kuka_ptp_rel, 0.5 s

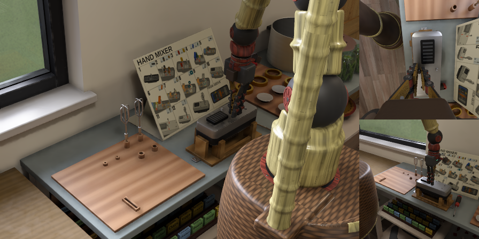R joints 39 20 42 92 0 26 -125, 435 -323 157, 0 0 -100, 100 -7 0, 8. Torso joints 377. Base. Camera -334 888 1038, 53 -64 -55, -75 -66 5

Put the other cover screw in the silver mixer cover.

PTP_REL {A1 -0.19, A2 0.22, A3 0.08, A4 -0.11, A5 -0.04, A6 -0.18, A7 0.23}
GRIP(5.4)
